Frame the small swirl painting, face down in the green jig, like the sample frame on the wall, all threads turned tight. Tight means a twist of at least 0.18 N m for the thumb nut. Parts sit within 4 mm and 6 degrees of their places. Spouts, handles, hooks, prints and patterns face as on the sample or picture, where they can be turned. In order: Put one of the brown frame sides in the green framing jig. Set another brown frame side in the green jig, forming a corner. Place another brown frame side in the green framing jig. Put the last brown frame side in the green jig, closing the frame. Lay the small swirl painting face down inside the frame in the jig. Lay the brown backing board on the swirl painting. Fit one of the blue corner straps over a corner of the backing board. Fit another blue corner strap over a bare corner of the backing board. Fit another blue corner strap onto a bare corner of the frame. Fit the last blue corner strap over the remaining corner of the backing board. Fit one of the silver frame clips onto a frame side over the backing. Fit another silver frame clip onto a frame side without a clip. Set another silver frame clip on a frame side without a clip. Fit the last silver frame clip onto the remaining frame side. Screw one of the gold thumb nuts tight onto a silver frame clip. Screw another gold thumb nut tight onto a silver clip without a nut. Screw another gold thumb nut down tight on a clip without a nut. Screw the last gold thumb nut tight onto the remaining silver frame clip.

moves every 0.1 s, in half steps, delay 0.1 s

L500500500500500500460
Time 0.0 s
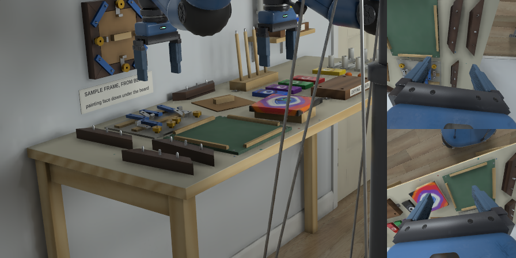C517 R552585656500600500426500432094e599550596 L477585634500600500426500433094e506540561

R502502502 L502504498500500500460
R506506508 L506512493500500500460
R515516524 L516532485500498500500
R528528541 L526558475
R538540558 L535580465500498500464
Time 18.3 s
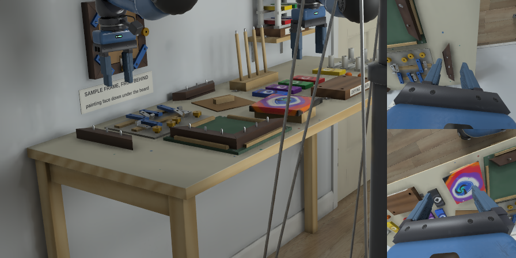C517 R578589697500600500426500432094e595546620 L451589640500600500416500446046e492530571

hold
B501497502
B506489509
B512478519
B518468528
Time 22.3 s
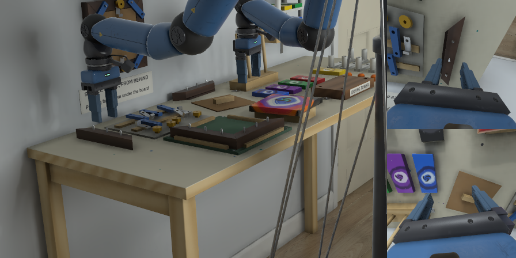C517 R540615751500600500452500412094e580572683 L438616656500600500438500422046e498556604

L501502503
L501504503
L501504503500502500500
L501504503
hold
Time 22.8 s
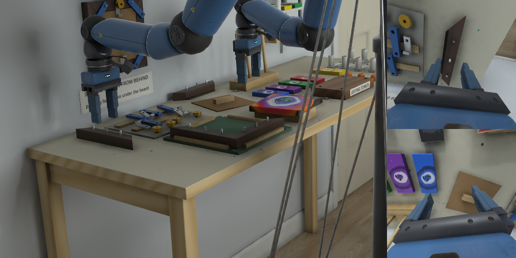C517 R540615751500600500452500412094e580572683 L438617657500600500437500422049e498555604

L502500501
hold
hold
hold
L500508500
L499518502
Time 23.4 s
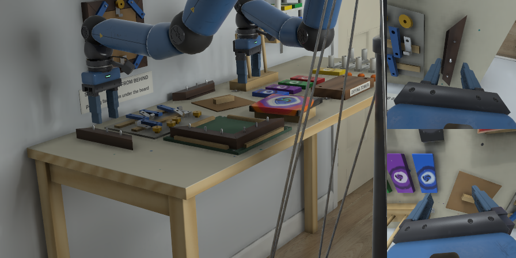C517 R540616751500600500452500412094e580572683 L438617657500600500437500422049e498555604

L501532503
L501544505
L501542503
L500534500
L500522500
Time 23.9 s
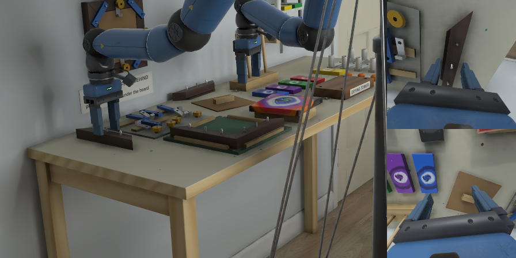C517 R540616751500600500452500412094e580572683 L438626658500600500437500422049e497554606

L500512500
L500506500
hold
hold
L500498500500502500460
L500498500500502500460
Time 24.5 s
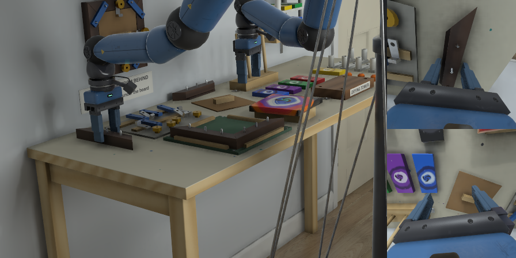C517 R540616751500600500452500412094e580572683 L438630658500600500437500422049e496553606

L500500500500500500460
hold
L500500500500500500460
L500498500500500500469
hold
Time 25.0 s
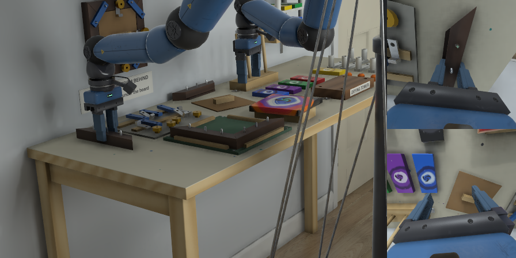C517 R540616751500600500452500412094e580572683 L438630658500600500437500423031e496553606

hold
L503500499
hold
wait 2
L500490500
L500480500
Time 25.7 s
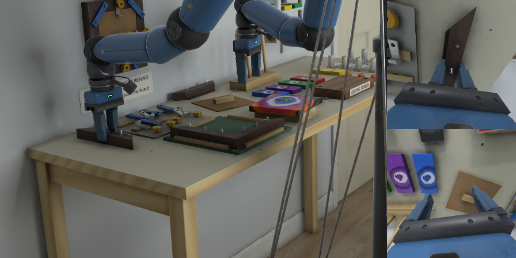C517 R540616751500600500452500412094e580572683 L438630658500600500437500423031e497553606

L500460500
L506444501500504500500
L523446505500516500500
L541458509500530500500
L567474517500550500500
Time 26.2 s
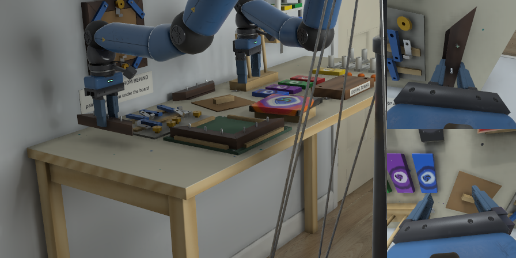C517 R540616751500600500452500412094e580572683 L440619659500600500432500426031e500556605

L590488525500566500500
L603498527498576499500
L609500529498580499500
L611500530500582500500
L612500528501582498500
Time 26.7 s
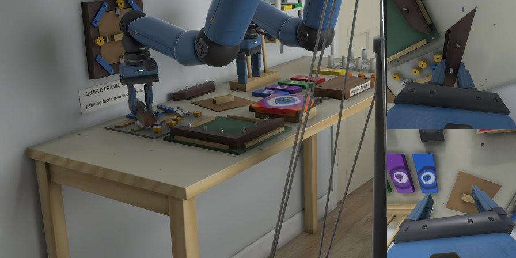C517 R540616751500600500452500412094e580572683 L465615665500600500402500480031e514564602

L607498528501580498500
L603498527500576500500
L587500523498566499500
L567500517500552500500
L542500512501532498500
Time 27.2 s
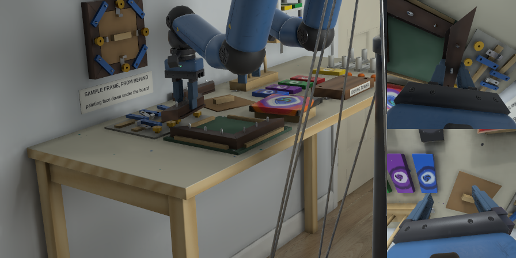C517 R540616751500600500452500412094e580572683 L493615672500600500414500551031e526568601

L520500505501514498500
L506498501500506500500
L502498501500502500500
hold
hold
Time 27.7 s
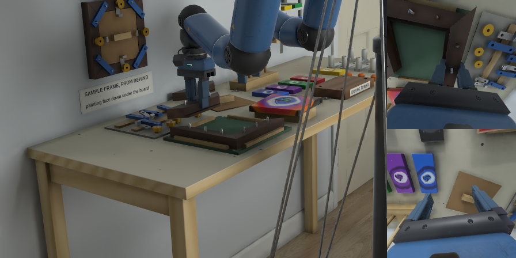C517 R540616751500600500452500412094e580572683 L499615674500600500423500564031e528568600

hold
L503506499
L504516500
L505530503499498502500
L503542502
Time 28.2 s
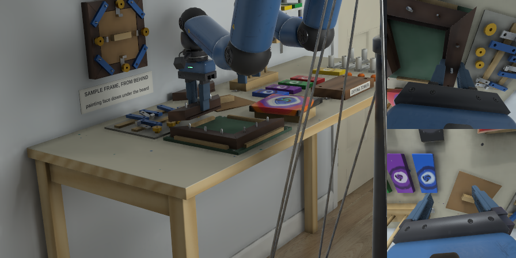C517 R540616751500600500452500412094e580572683 L499618674500600500423500564031e528568600

L503542499
L501536498500500500500
L499522497
L499510497
hold
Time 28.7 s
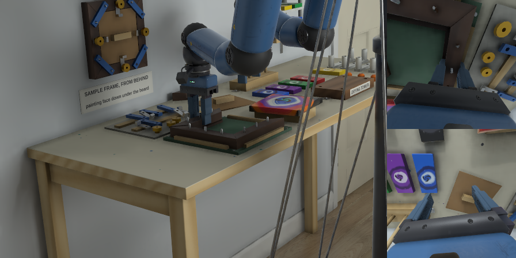C517 R540616751500600500452500412094e580572683 L500627674499600499423500563031e529568600

hold
E502499
E519494
E547484
E578474
E595468
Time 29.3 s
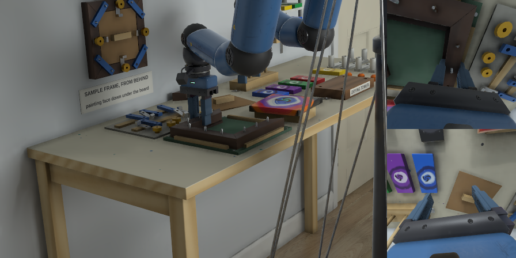C517 R540616751500600500452500412094e580572683 L500628674500600499423500563031e529569600

E593469
L499500499499500501500 E570477
hold
hold
hold
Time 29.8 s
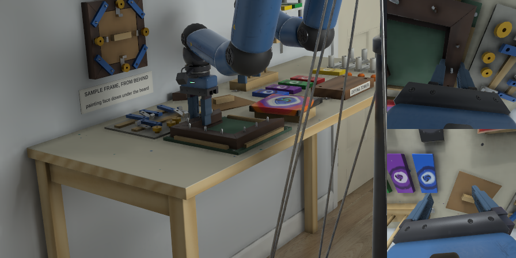C517 R540616751500600500452500412094e580572683 L500627674499600499423500563031e529568600

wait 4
L500500500500500500515
hold
L500500500498500501500
hold
hold
